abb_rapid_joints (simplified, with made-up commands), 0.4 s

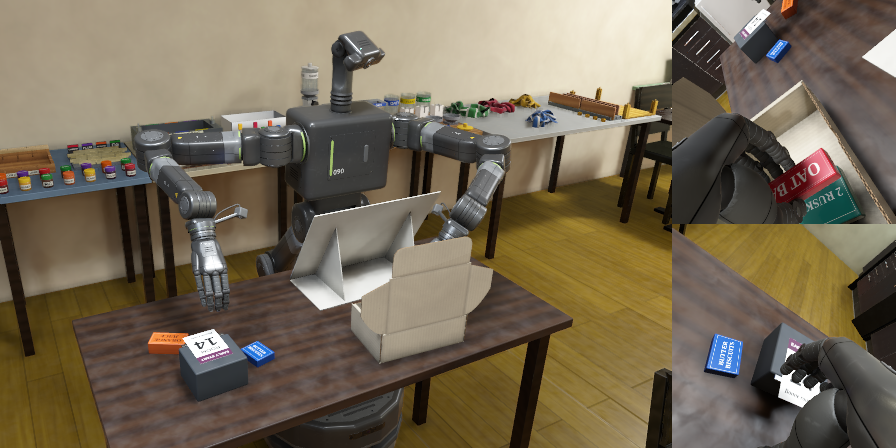R joints 90 109 -98 118 73 -44 21, 339 -508 139, 0 0 -100, 99 -10 0, 76, tips 15 1 124, 21 92 125, 4 92 125, -13 93 122, -27 90 109. L joints 94 19 -103 76 122 -49 -50, 504 -29 125, 0 0 -100, 5 100 0, 26, tips 15 -23 125, 21 -64 126, 4 -65 125, -13 -64 122, -28 -60 109. Torso joints 271. Base. Camera 1576 -886 885, -80 45 -40, 48 88 3
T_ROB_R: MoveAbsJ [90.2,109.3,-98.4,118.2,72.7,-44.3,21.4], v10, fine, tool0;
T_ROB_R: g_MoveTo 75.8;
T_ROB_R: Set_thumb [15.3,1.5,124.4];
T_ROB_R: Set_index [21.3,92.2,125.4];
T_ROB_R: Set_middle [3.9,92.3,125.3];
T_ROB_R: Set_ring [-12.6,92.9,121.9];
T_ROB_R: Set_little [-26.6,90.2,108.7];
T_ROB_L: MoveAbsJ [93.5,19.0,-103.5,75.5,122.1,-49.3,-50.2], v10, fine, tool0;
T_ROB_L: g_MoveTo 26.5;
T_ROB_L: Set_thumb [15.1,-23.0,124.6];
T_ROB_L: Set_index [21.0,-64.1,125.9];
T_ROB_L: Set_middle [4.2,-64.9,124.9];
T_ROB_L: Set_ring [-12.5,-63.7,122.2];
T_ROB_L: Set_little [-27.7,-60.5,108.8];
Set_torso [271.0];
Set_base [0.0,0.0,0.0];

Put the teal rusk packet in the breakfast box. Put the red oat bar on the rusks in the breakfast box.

T_ROB_R: MoveAbsJ [87.9,112.2,-103.3,108.3,67.1,-38.0,30.9], v300, fine, tool0;
T_ROB_R: g_MoveTo 76.5;
T_ROB_R: Set_thumb [15.4,0.9,124.4];
T_ROB_R: Set_index [21.2,92.4,125.4];
T_ROB_R: Set_middle [3.9,92.5,125.3];
T_ROB_R: Set_ring [-12.6,93.1,121.9];
T_ROB_R: Set_little [-27.5,93.3,107.6];
T_ROB_L: MoveAbsJ [93.7,19.1,-103.5,75.7,122.0,-49.4,-50.0], v10, fine, tool0;
T_ROB_L: g_MoveTo 11.5;
T_ROB_L: Set_thumb [14.5,-31.8,122.8];
T_ROB_L: Set_index [20.8,-59.0,124.1];
T_ROB_L: Set_middle [4.2,-64.2,124.7];
T_ROB_L: Set_ring [-12.2,-61.0,121.4];
T_ROB_L: Set_little [-27.7,-60.4,108.9];
